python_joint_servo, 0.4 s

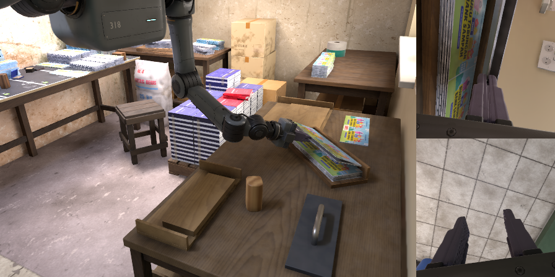R joints 7 104 -102 82 4 22 -129, 3 -749 132, 0 -1 -100, 61 -79 1, 50. L joints -4 3 -15 82 63 -15 -77, 479 402 100, 59 74 -32, 20 25 95, 1. Torso joints 547. Base. Camera 856 -670 619, -55 72 -43, 80 60 -3
right.servo_j([0.129, 1.820, -1.776, 1.427, 0.078, 0.384, -2.244])
right.gripper.move(0.050)
left.servo_j([-0.075, 0.057, -0.263, 1.424, 1.094, -0.258, -1.337])
left.gripper.move(0.001)
torso.move(0.547)
base.move(0.000, 0.000, 0.000)

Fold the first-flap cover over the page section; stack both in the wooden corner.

left.servo_j([-0.055, 0.068, -0.237, 1.342, 1.047, -0.249, -1.276])
left.gripper.move(0.013)
